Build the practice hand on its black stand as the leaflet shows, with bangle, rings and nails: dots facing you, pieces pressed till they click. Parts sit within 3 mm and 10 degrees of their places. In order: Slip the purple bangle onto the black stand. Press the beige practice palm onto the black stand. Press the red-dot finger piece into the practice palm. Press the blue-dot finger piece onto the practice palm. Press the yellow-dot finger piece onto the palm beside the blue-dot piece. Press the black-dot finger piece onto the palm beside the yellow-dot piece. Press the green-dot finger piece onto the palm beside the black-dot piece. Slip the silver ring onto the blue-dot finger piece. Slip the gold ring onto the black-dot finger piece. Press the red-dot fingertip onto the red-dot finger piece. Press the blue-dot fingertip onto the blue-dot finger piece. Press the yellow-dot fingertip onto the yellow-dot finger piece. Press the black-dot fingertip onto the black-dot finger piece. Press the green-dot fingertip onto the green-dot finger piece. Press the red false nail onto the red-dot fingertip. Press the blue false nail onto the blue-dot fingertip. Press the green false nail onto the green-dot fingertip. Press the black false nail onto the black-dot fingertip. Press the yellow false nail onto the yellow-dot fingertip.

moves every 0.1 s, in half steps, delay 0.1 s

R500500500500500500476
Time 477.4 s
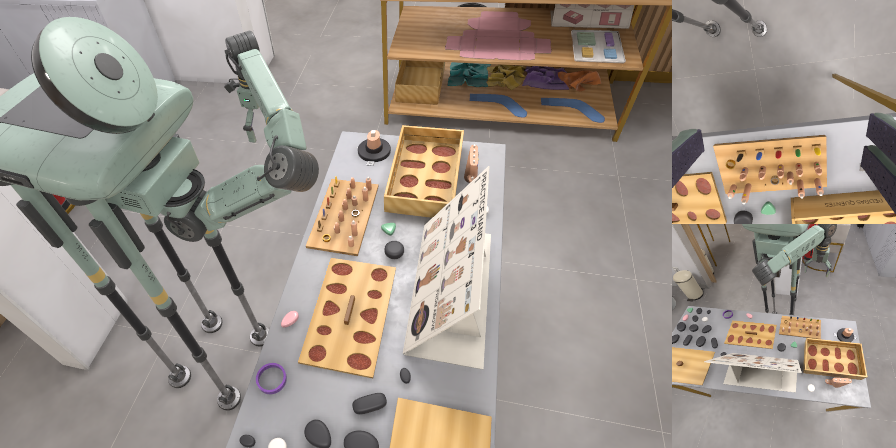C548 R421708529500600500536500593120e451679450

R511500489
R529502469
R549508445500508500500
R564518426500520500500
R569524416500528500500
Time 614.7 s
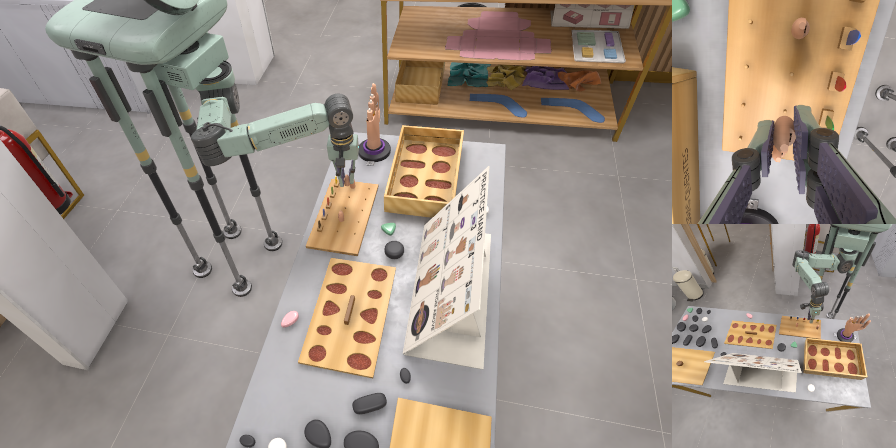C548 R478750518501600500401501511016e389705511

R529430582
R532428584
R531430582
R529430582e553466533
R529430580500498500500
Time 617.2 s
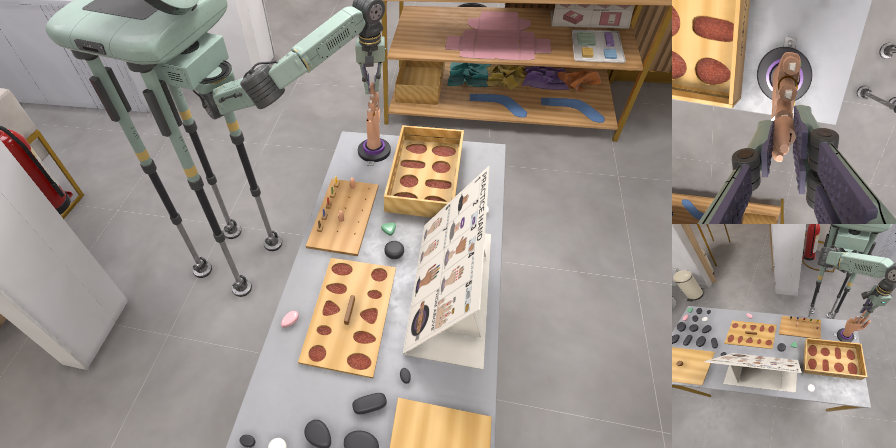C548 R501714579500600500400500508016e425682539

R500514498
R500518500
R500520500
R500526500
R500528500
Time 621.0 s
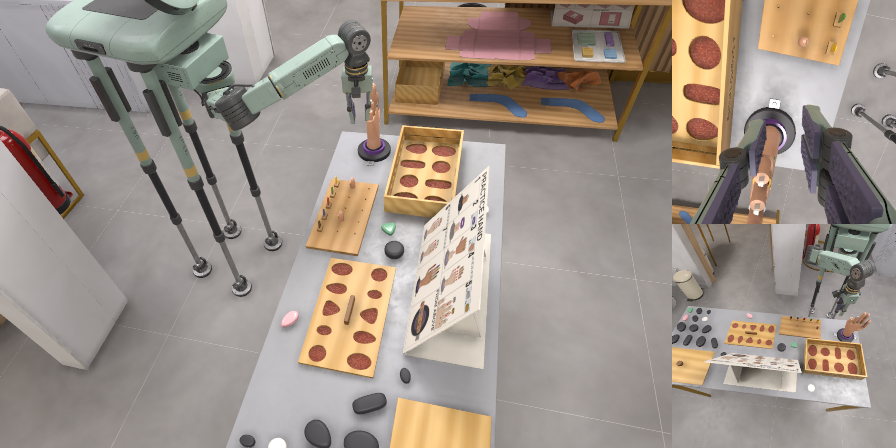C548 R489720546500600500400500508030e407689523

R466560407
R467560409
R468562406500498500500
R468562406
R466562407
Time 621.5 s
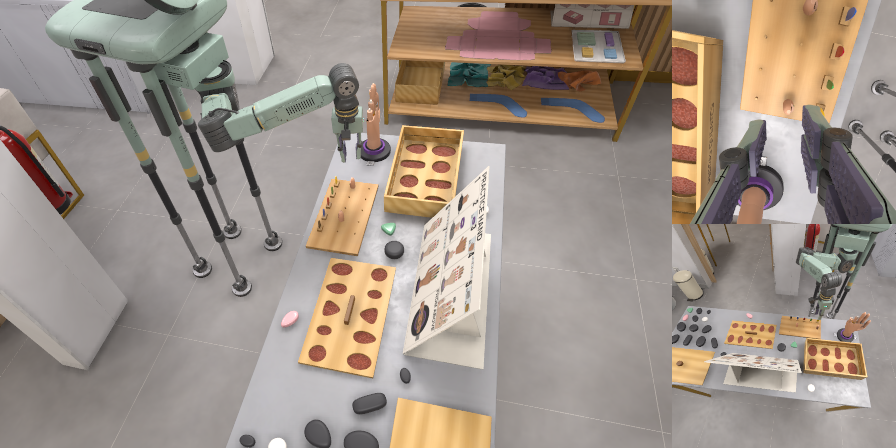C548 R481736522500600501400500507030e394698514

R466562407
R470560414
R474564424
R482558448
R491552471e486534492
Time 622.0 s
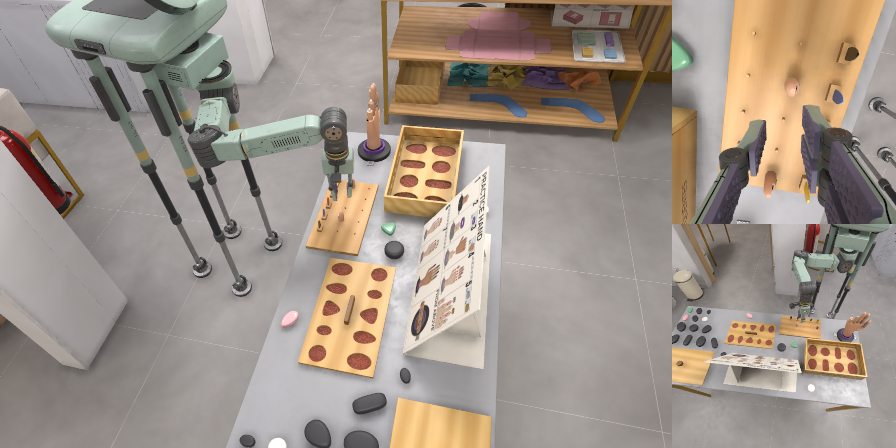C548 R473752499500600501400500507030e385708510

R496532491
R500512498
hold
hold
R498518500500498498500
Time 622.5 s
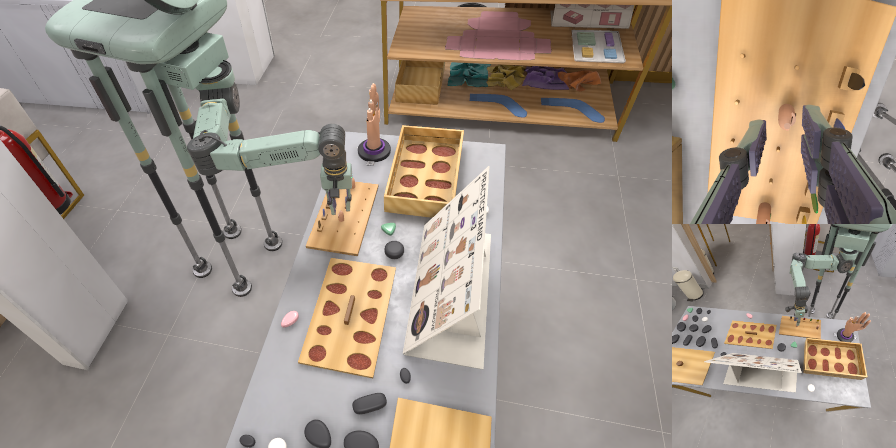C548 R472760496500600500400500507030e383712509

R494538501
R494548499500498500500
R498540500
R500524500
R500508500
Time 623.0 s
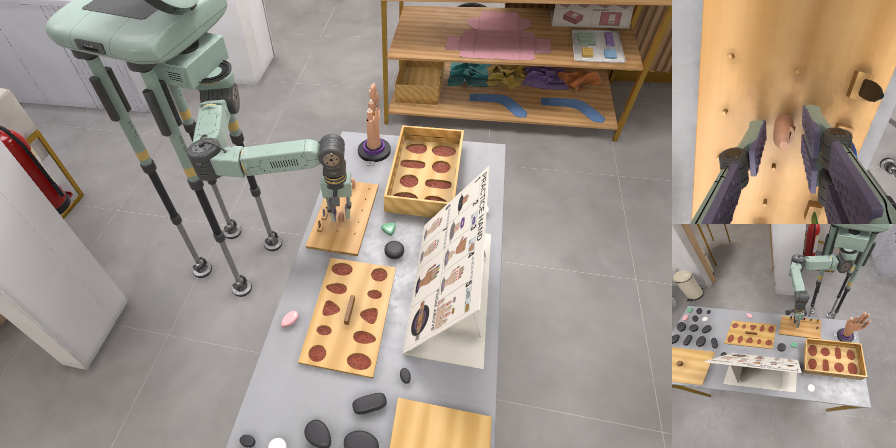C548 R471768496500600500400500505030e382716508

hold
R500500500500500500470
hold
hold
hold
hold
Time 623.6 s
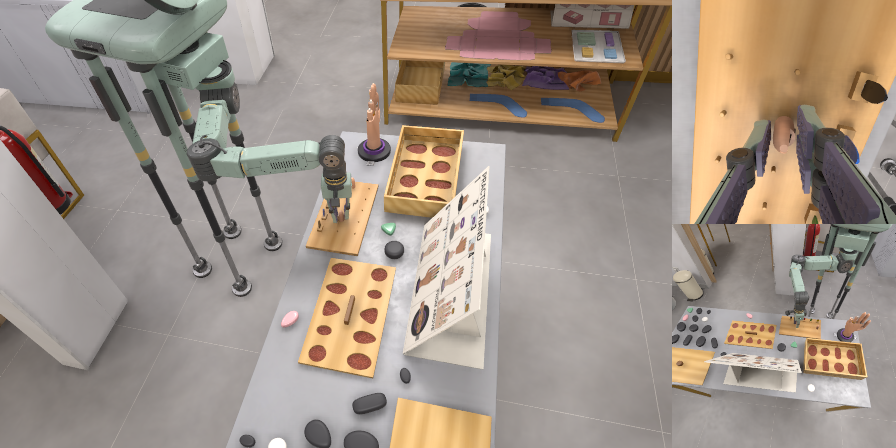C548 R471769496501600500400501505018e382717508

hold
hold
hold
hold
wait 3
R500476500
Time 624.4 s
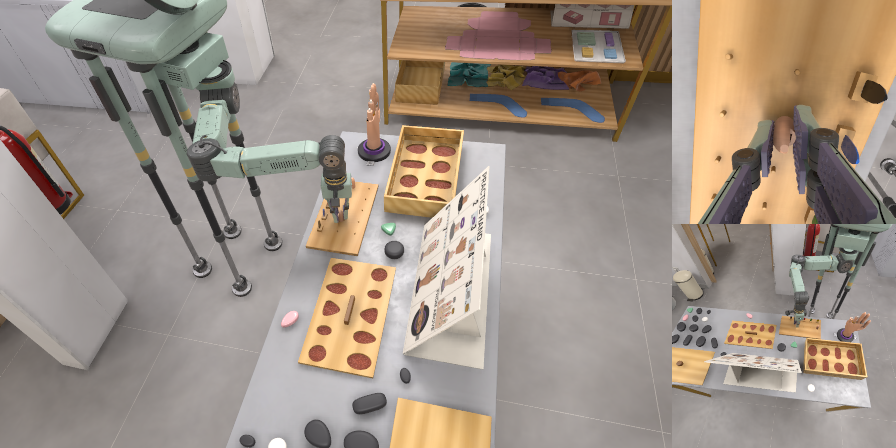C548 R471769496501600500400500505016e382717508

R501452504
R505436517
R513432536
R521432557
R528432574
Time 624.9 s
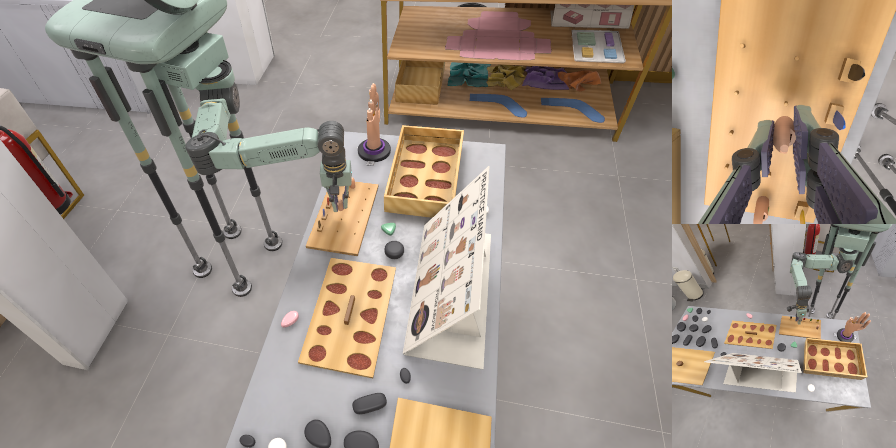C548 R472757499501600500400501505015e383711509

R529434582
R530432584
R529432582
R532430584
R530432584e549464525
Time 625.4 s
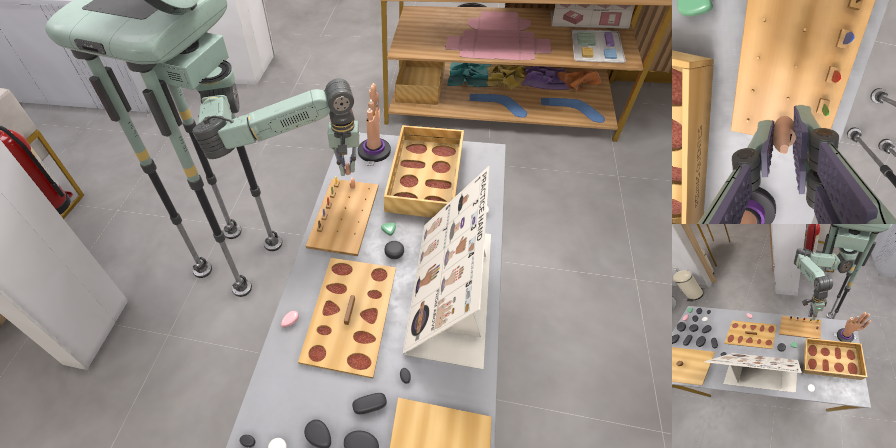C548 R479741518501600500400501505015e392700513

R530432586500498500500e550468527
R529434582e549464532
R532432584
R530430584
R530432584
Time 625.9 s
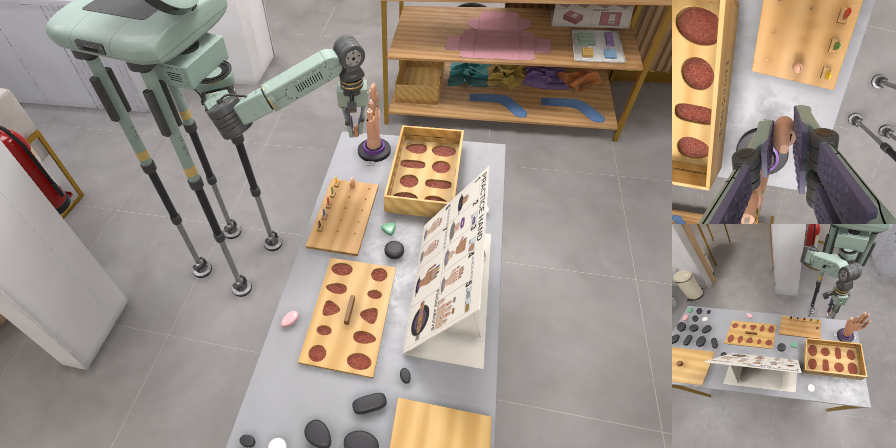C548 R487722541500600500400500505015e404690521

R529434582
R529434582
R528442576
R525456567500498500500
R521482559
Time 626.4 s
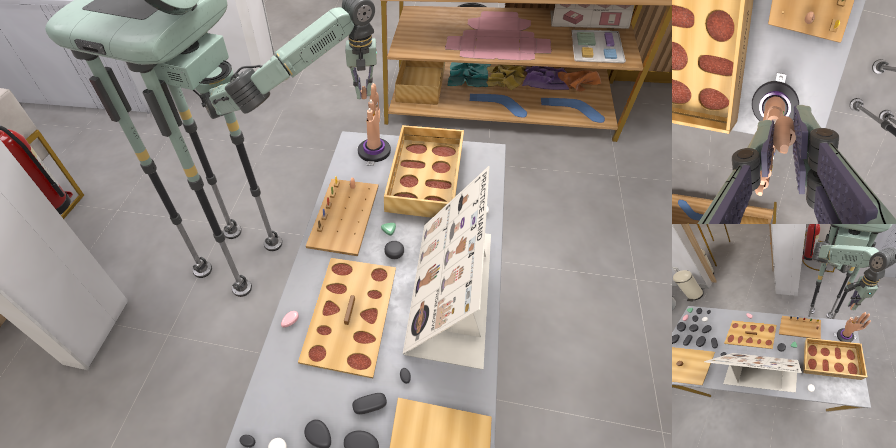C548 R495704563500600500400500505015e417679534

R517512548
R512540530
R506556513
R502556502
R500548500e498528478
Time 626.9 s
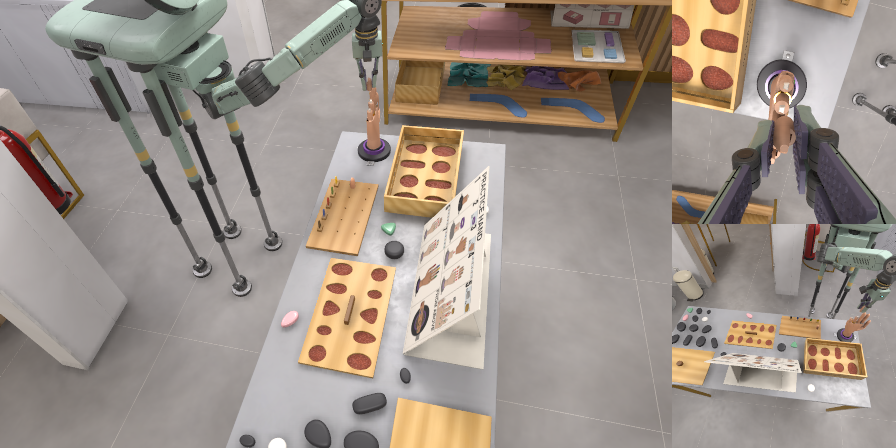C548 R499707573500600499400500504016e422680538

R498526500
R500510500
hold
hold
R502502500
R504504499
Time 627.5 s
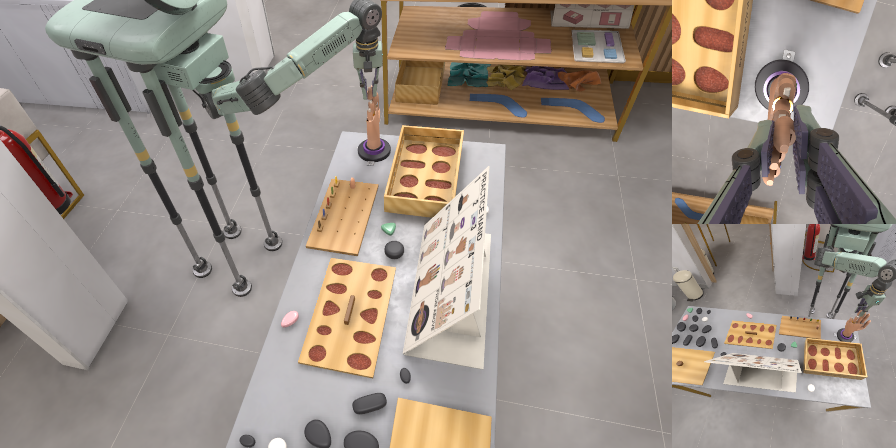C548 R499715573500600500400500504015e422683535

R504506499
R502506500
R500510500
R500514498
R500518498
